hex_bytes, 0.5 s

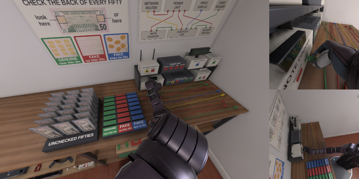R 197 580 620, -7 81 58, 99 2 10, 3, tips 8 28 103, 13 49 106, 6 38 53, -9 36 47, -19 35 43. Base. Head -52 45. Camera 623, 0 71 71, 100 0 0

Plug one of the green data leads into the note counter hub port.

8457E482E800800800FFF8008008008007F37F3800800800800800800800800800800800800800800
